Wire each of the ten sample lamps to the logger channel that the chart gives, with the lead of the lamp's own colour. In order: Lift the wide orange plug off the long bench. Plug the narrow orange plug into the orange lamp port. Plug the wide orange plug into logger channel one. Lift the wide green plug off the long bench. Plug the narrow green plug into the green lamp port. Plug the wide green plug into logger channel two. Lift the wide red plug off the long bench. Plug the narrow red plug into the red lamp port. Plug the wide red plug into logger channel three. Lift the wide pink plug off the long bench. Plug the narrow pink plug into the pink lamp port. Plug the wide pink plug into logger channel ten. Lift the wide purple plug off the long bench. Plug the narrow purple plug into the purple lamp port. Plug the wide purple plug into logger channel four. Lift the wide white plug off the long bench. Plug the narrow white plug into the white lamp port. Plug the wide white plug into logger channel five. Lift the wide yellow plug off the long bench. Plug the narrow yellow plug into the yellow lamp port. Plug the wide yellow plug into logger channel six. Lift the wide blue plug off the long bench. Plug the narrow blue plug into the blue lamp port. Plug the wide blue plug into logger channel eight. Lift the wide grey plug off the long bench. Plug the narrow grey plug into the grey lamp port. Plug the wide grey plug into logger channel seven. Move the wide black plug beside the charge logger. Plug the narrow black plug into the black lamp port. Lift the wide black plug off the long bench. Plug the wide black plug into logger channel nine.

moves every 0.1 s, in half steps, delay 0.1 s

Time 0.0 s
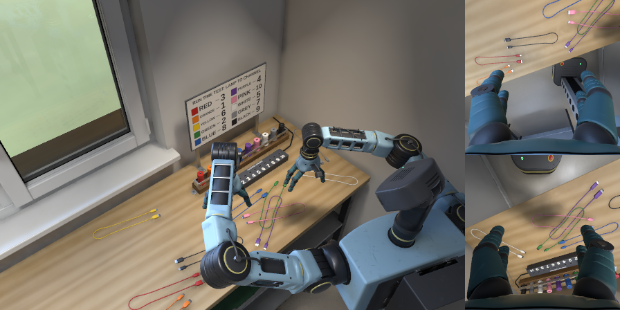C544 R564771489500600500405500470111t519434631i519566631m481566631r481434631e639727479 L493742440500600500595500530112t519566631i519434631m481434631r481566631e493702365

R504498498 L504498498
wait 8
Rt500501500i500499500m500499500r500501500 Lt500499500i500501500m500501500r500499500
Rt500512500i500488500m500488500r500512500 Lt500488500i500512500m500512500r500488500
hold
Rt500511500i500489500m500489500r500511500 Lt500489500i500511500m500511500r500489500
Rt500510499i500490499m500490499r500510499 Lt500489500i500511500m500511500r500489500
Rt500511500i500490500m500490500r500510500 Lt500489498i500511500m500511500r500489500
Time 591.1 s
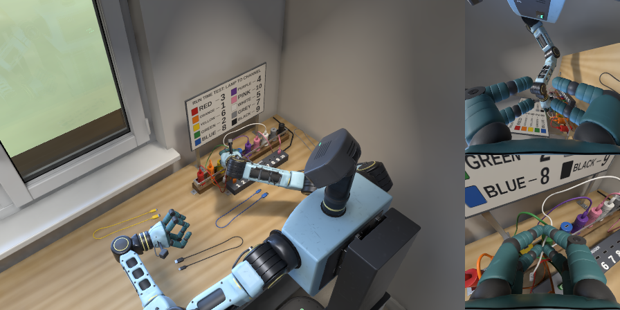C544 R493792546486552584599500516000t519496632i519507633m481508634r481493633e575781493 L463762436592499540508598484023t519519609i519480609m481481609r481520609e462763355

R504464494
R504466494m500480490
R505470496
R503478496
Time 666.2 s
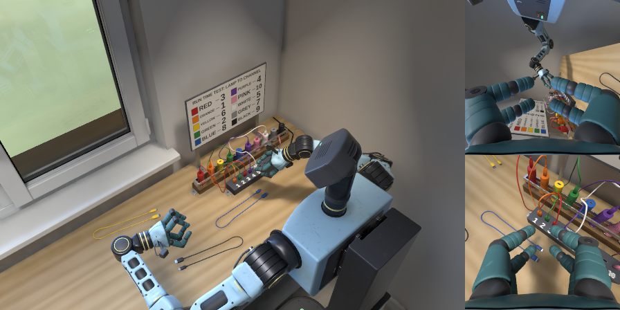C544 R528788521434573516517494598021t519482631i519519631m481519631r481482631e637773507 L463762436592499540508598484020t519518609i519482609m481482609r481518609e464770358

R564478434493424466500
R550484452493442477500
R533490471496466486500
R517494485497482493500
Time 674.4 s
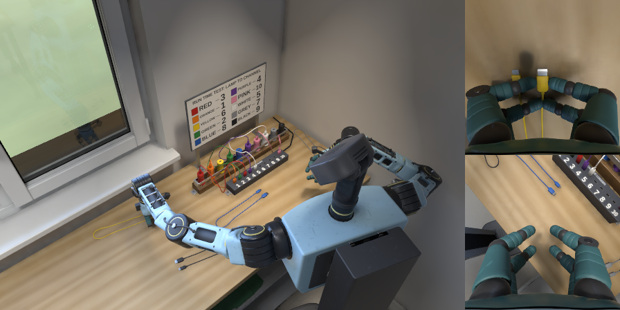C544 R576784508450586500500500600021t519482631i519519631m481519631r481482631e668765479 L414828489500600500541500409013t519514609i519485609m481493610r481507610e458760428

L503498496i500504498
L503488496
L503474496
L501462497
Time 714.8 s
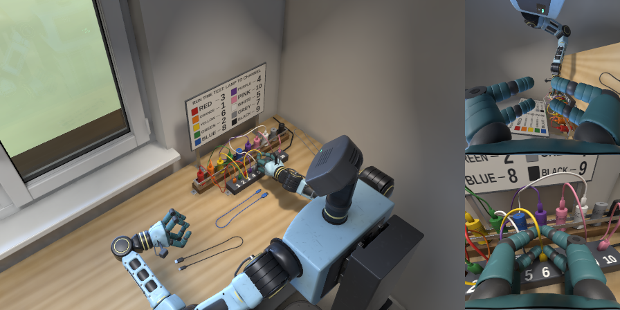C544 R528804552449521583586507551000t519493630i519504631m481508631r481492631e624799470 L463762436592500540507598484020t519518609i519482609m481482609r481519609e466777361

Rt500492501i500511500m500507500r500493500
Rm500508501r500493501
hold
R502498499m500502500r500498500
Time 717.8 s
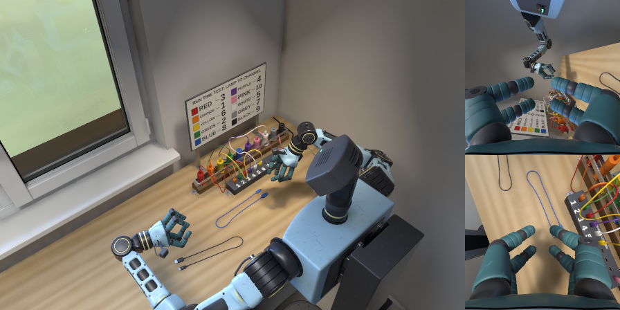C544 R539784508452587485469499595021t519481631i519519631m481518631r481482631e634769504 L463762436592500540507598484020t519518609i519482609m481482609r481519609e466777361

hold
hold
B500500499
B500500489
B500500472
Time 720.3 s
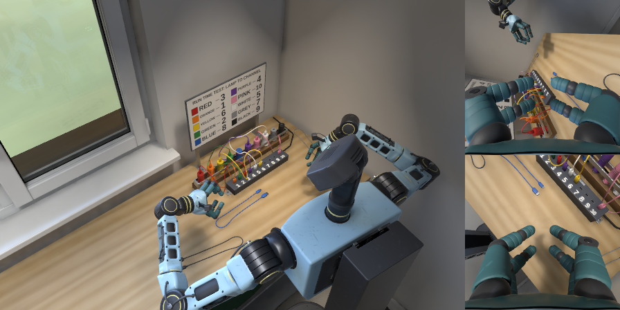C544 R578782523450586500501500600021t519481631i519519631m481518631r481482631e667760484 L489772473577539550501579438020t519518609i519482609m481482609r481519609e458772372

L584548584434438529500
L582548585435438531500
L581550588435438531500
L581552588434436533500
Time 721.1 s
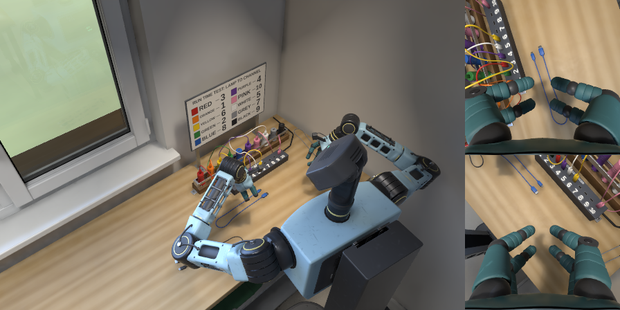C544 R578782524450587501501500600021t519481631i519519631m481518631r481482631e667759484 L514791500525591534537523410020t519518609i519482609m481482609r481519609e465768419

L566562564446450530500
L552570549457460525500
L532580529473474517500
L517586512
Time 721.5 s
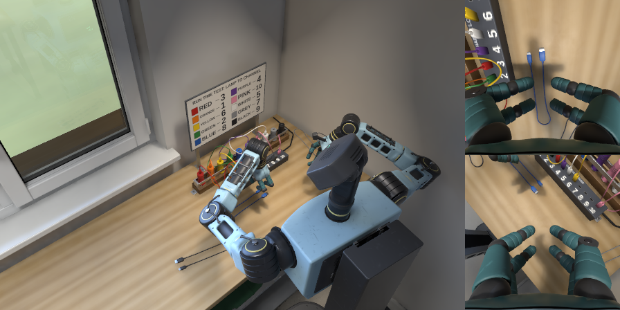C544 R579782524450587500501500600021t519481631i519519631m481518631r481482631e667759484 L525801511504600506559502419020t519518609i519482609m481482609r481519609e486762441

L505574502
L501556497
L499534498
L501516497
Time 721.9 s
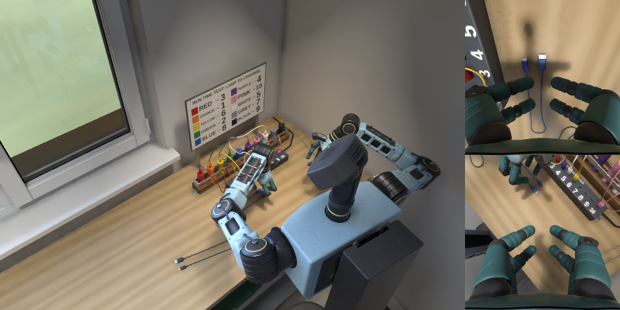C544 R579782524450587501501500600021t519481631i519519631m481518631r481482631e667759484 L527813512500600500563500423020t519518609i519482609m481482609r481519609e493764444

L501506497500498500500
hold
hold
hold
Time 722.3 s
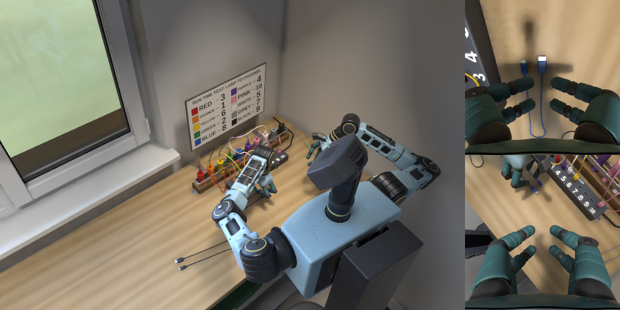C544 R579782524450587500501500600021t519481631i519519631m481518631r481482631e667759484 L527815513500600500564500423020t519518609i519482609m481482609r481519609e494765443

hold
hold
R498500496 L498498496
hold
L496498497
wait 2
L499508498
L502518499
L503536501500502500500
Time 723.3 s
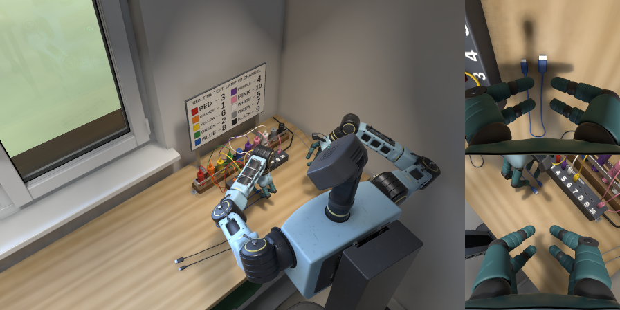C544 R578782524450587500501500600021t519481631i519519631m481518631r481482631e667759484 L527815513500600500564500423020t519518609i519482609m481482609r481519609e494765443

L504546503
L504548503
L503544501
L502536499
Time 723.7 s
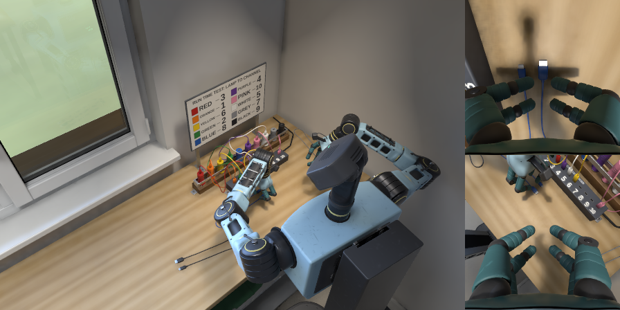C544 R578782524450587500501500600021t519481631i519519631m481518631r481482631e667759484 L527822513500600499564500423020t519518609i519482609m481482609r481519609e496766443

L501530497
L499522498
L498514496
L498508496
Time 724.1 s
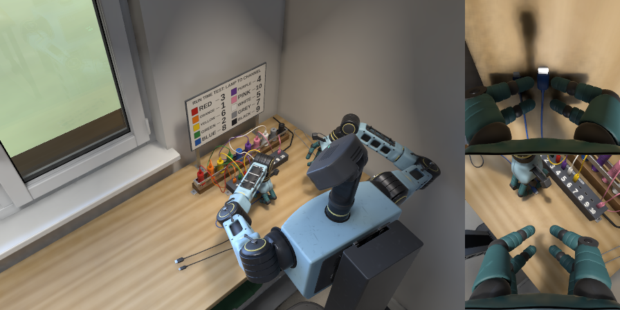C544 R578782524450587501501500600021t519481631i519519631m481518631r481482631e667759484 L528827513500600499563500423020t519518609i519482609m481482609r481519609e498768443

hold
hold
Lt500496500i500504500m500505500r500495500
hold
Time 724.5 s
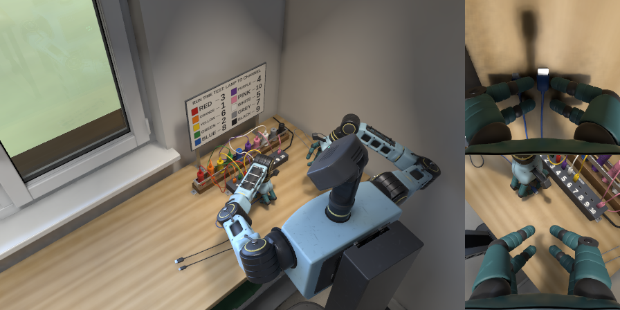C544 R579782523450587501501500600021t519481631i519519631m481518631r481482631e667759484 L528828513500600500563500423020t519518609i519482609m481482609r481518609e498768443

L498506496500500500500t500496501i500504501
Lt500496501i500504501m500504501r500496501
Lt500501501i500499501m500504501r500496501
Lm500504501r500496501
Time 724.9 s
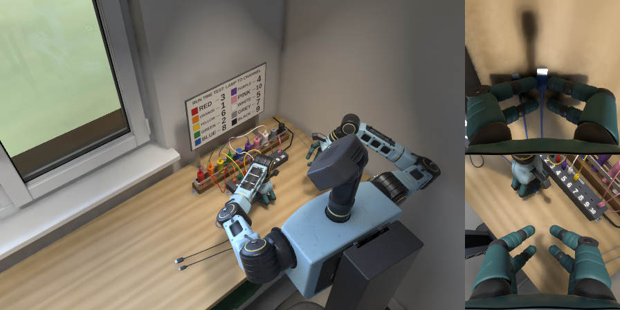C544 R578782523450587501501500600021t519481631i519519631m481518631r481482631e667760484 L528828513500600500563500423011t519513609i519486609m481488609r481513609e498768443

Lm500505500r500495500
Lm500505501r500495501
Lm500504501r500496501
Lm500504501r500496501
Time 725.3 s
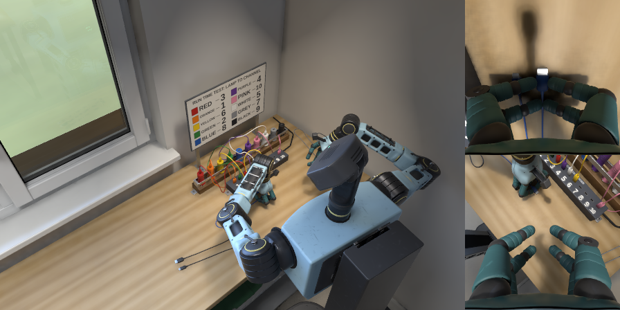C544 R578782523450587501501500600021t519481631i519519631m481518631r481482631e667760484 L528828514500600500563500423013t519514608i519485608m481493609r481508609e498768443

Lm500505500r500495500
hold
Lm500503500r500497500
Lt500498499i500502499m500503498r500497498
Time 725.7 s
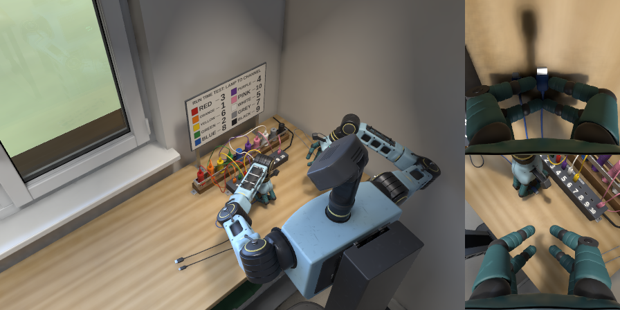C544 R579782523450587501501500600021t519481631i519519631m481518631r481482631e667759484 L528827513499600500563500423014t519515609i519484609m481494610r481507610e498768443

Lt500497499i500504498m500505497r500495497
hold
L499502498t500498499r500495497
L499496498i500503498m500505497
L499484498
L499470498
L498460496
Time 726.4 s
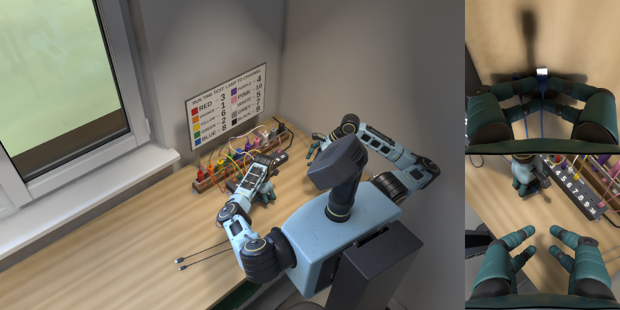C544 R578782524450587500501500600021t519481631i519519631m481518631r481482631e667760484 L528827514500600500563500423011t519513608i519486608m481494609r481507609e498768443

L500464496i500503499
L500472496
hold
hold
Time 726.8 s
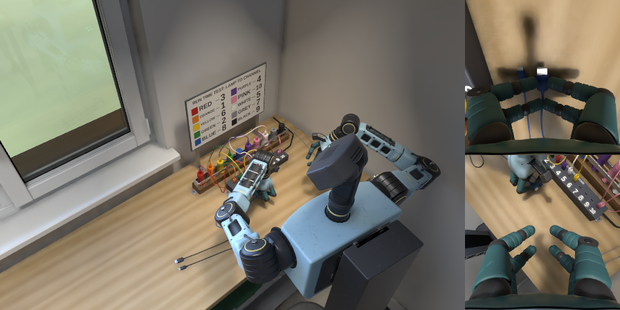C544 R578782523450587500501500600021t519481631i519519631m481518631r481482631e667759484 L528822513500600500563500423011t519513608i519487608m481494609r481507609e496767443

L499498498
hold
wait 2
L501486497
L501472497e493486503
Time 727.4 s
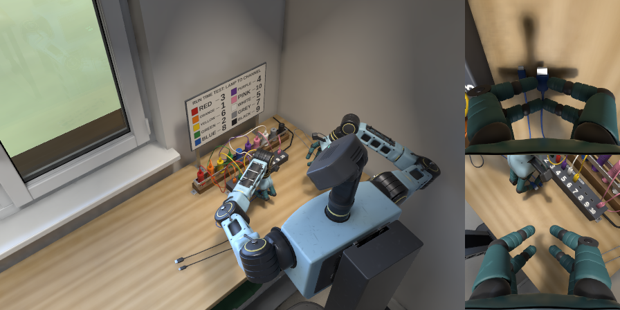C544 R578782524450587500501500600021t519481631i519519631m481518631r481482631e667759484 L528821513500600500563500423011t519513608i519487608m481494609r481507609e496766443

L501444497e488476508
L498422496
L498404496
L498402496
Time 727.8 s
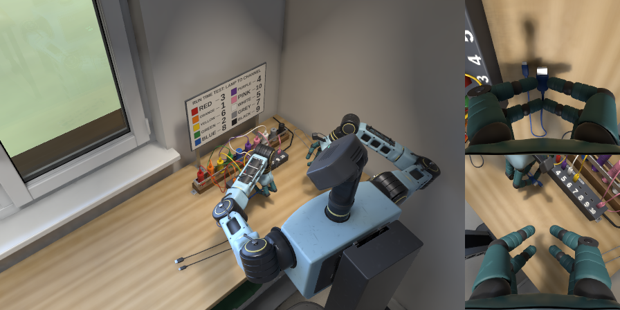C544 R578782524450587500501500600021t519481631i519519631m481518631r481482631e667760484 L528813513500600500563500423011t519513608i519487608m481494609r481507609e495764444

L499416498
L499436498
L501462497
hold
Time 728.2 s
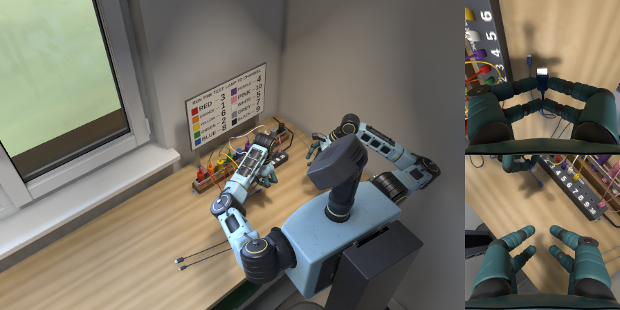C544 R578782524450587500501500600021t519481631i519519631m481518631r481482631e667760484 L528800514500600500563500423011t519513608i519487608m481494609r481507609e493759446

hold
hold
L498498496
hold
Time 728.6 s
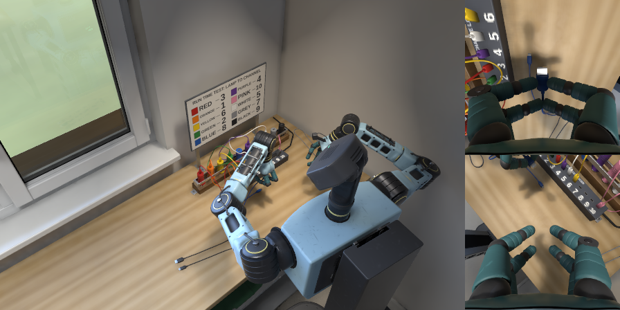C544 R578782524450587500501500600021t519481631i519519631m481518631r481482631e667760484 L528799513500600500563500423011t519513608i519487608m481494609r481507609e493758446

hold
B500500504
B500500517
B501500535
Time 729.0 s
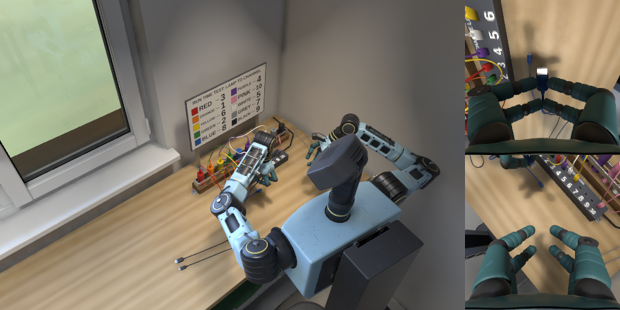C544 R578782524450586500500500600021t519481631i519519631m481518631r481482631e667760485 L527799513500600500564500423011t519513608i519487608m481494609r481507609e493758446

B501500549
B502500552
B501500544
B501500526
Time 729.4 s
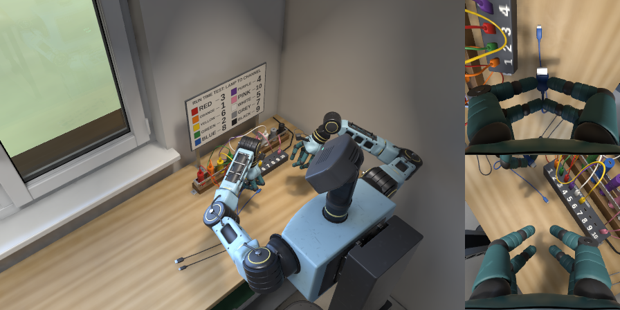C544 R561782523450587494487500599021t519481631i519519631m481518631r481482631e655760495 L512799506500600500573500432011t519513608i519487608m481494609r481507609e488758436

hold
hold
hold
hold
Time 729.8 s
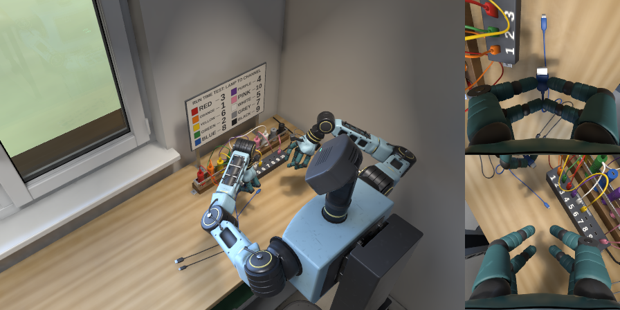C544 R557782523450586492484500599021t519481631i519519631m481518631r481482631e651759499 L509799504500600500575500434011t519513608i519487608m481494609r481507609e486758432

hold
hold
hold
hold
L501498497502500499500
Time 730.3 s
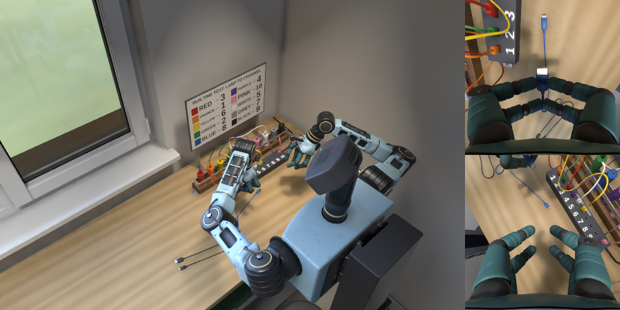C544 R557782523450587492484500599021t519481631i519519631m481518631r481482631e651760499 L509799505500600500575500434011t519513608i519487608m481494609r481507609e486758433

L499496498504500498500
L498494496506500495500
L500492496509500491500
L501486497514500487500
L501482497519500484500
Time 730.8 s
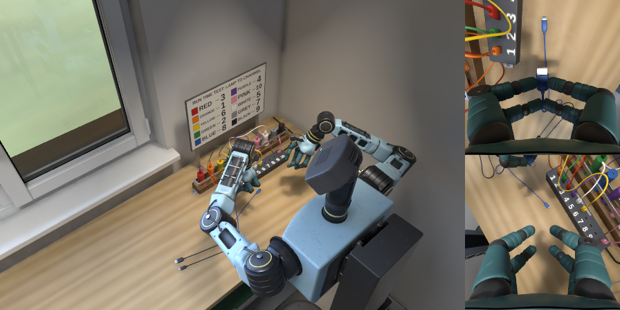C544 R557782523450587492484500599021t519481631i519519631m481518631r481482631e651760499 L509798505502600502575500434011t519513608i519487608m481494609r481507609e485759431

L501474497526500479500
L501468497530500475500
L501460497535500470500
L501452497537500467500
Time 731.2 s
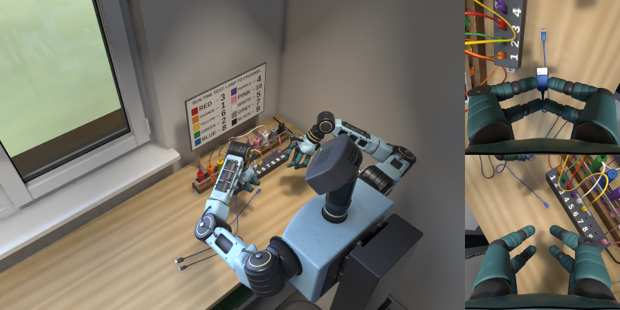C544 R557782523450586492484500599021t519481631i519519631m481518631r481482631e651760499 L509795505512598514575500434011t519513608i519487608m481494609r481507609e480762427

L500438496541502465500
L500424496544502462500
L497408495545502459500
L497394495547504455500
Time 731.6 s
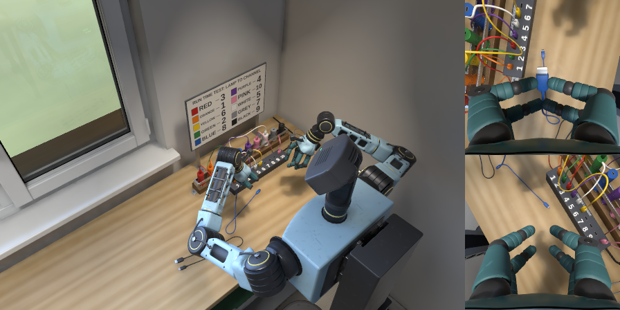C544 R557782523450586492484500599021t519481631i519519631m481518631r481482631e651760499 L510786505529589534575500434011t519513608i519487608m481494609r481507609e475768419

L497380495547506455500
L497366493548506457500
L497352493545508459500
L496344491543508460500
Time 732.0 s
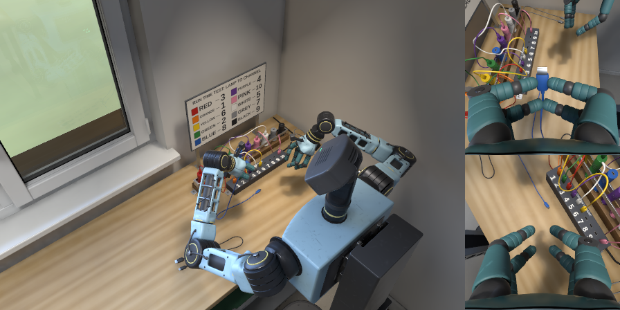C544 R557782523450586492484500599021t519481631i519519631m481518631r481482631e651760499 L510768505549569553574499432011t519513608i519487608m481494609r481507609e473772413

L496332491539512461500
L498326490536514463500
L498322487532516465500
L504322485530518466500
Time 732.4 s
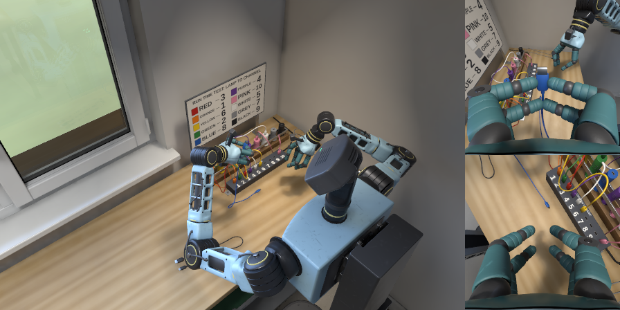C544 R557782523450587492484500599021t519481631i519519631m481518631r481482631e651760499 L509742505564545562570499429011t519513608i519487608m481494609r481507609e473770414

L512330483528518469500
L525338482524518471500
L536354483521518475500
L547370482518518478500
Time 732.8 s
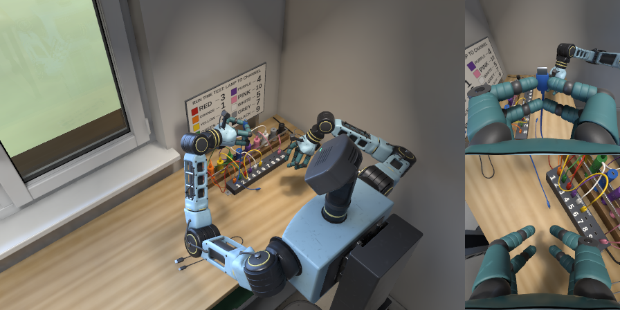C544 R557782523451587492484500599021t519481631i519519631m481518631r481482631e651760499 L511715503576524561563499422011t519513608i519487608m481494609r481507609e474762421

L551392481517516481500
L551410481516516482500
L547434478512514483500
L544452477509512487500
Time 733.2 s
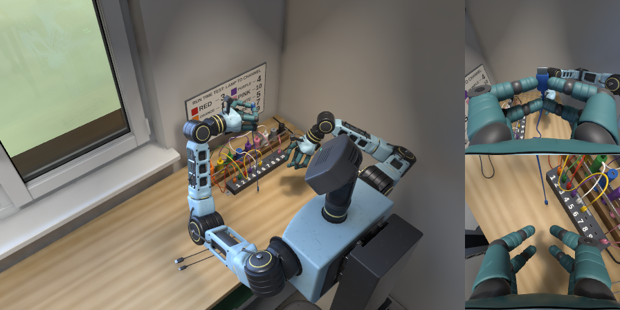C544 R557782523451587492484500599021t519481631i519519631m481518631r481482631e651760499 L518696500583510555556500417011t519513608i519487608m481494609r481507609e477755427

L538472473508510489500
L530490470507508492500
L522506467504506494500
L512518465
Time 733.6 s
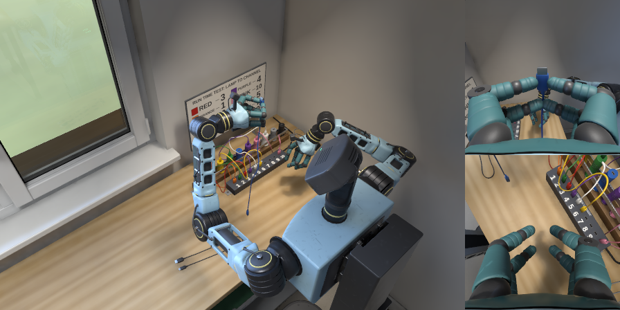C544 R557782523451587492484500599021t519481631i519519631m481518631r481482631e651760499 L524691496586502551551500414011t519513608i519487608m481494609r481507609e479755429

L500526462
L483530459502502499500
L461532454
L441534450
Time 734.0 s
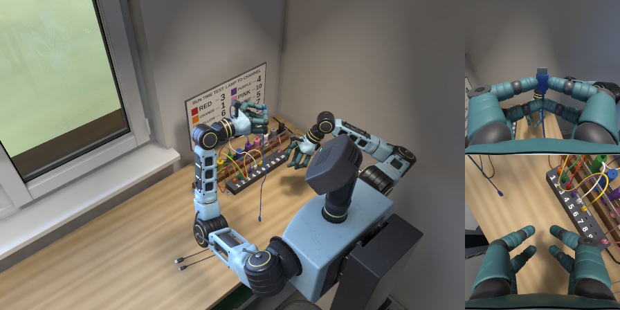C544 R557782523450587492484500599021t519481631i519519631m481518631r481482631e651760499 L525694491587500550550500413011t519513608i519487608m481494609r481507609e479761427

L424534447
L417534446
L413530446
R500500496 L415526447
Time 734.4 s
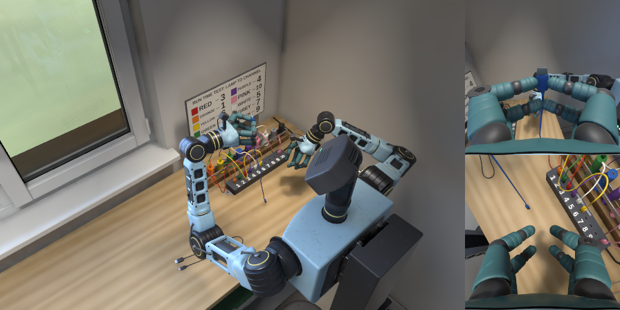C544 R557782523450586492484500599021t519481631i519519631m481518631r481482631e651760499 L515699484587499550550500413011t519513608i519487608m481494609r481507609e476766421

R496508486499494503500 L419524450
R492522473497488508500 L424522452
R483544450493476519500 L431522457
R476564430490464527500 L440520462
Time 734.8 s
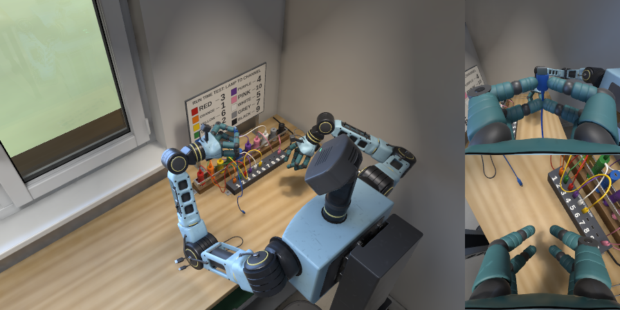C544 R557783522450586490482500598021t519481631i519519631m481518631r481482631e651760498 L502704477587499549549500413011t519513608i519487608m481494609r481507609e472769414

R471580414488456530500 L450518468
R466584410489456532500 L457516474
R462580420490464527500 L467514478
R458570434493474519500 L474514483
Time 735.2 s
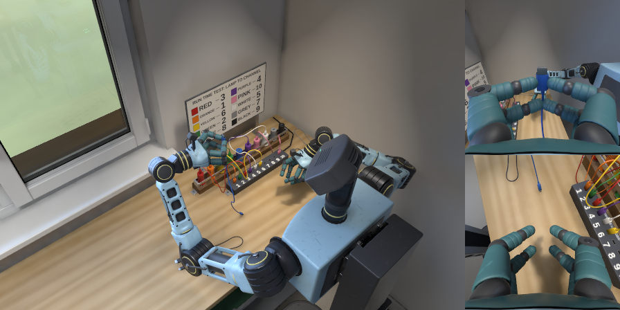C544 R552794510441577475462501592021t519481631i519519631m481518631r481482631e651770492 L493707472587500549549500413011t519513608i519487608m481494609r481507609e470770410

R454558449 L485512487
R454546460 L492512493
R462534471 L496508495
R474522482 L498506496
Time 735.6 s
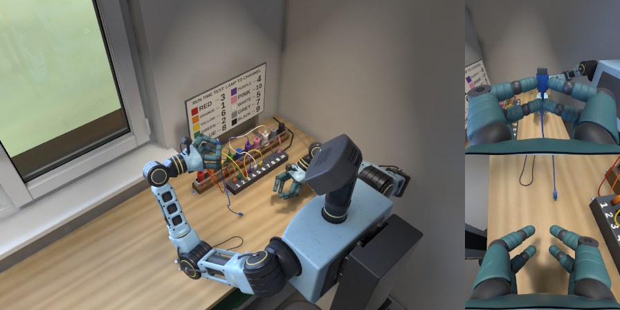C544 R545804501439571465451500587021t519481631i519519631m481518631r481482631e648777489 L490709470587500549549500413011t519513608i519487608m481494609r481507609e469771408

R484512490
hold
hold
hold
